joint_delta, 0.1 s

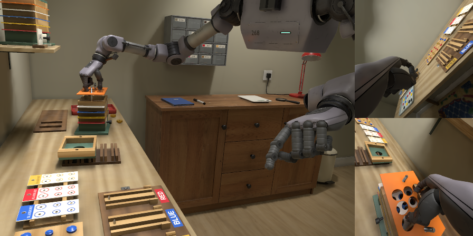R joints 15 54 81 63 -71 -17, 496 -590 170, -11 2 -99, 98 16 -11, 23, tips 14 19 124, 22 69 125, 5 45 63, -12 43 56, -28 40 50. L joints -15 27 124 2 -48 3, 472 388 185, 43 30 -85, -90 25 -36, 0, tips 32 -78 94, 26 -110 121, 5 -40 64, -11 -38 59, -27 -36 54. Torso joints 579. Base. Camera 927 622 396, -58 -77 -26, -81 59 5

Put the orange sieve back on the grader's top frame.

R501500497500500498485t502516497i499485496m500500500r500500500l500499501 L500499500500500500500t500500500i500501500m500500501r500500500l500500500 B500500500
